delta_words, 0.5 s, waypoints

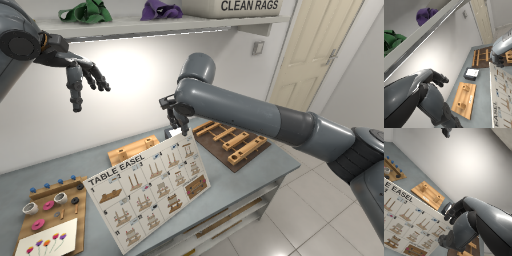R -38 334 422, 10 99 -6, -52 10 85, 35, tips 17 21 124, 26 72 125, 6 73 124, -15 74 121. L -277 210 407, 0 100 0, -14 0 -99, 96, tips 17 13 122, 29 -106 123, 6 -107 125, -18 -107 121. Base. Head 8 38. Camera 700, 0 62 78, 100 0 0

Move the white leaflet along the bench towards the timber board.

R left 129 down 82 near 7 tipnear 18 ccw 7 tipright 9 open 1t499499500i500501500m500500500r500500500 L right 0 tipaway 0 B500500500
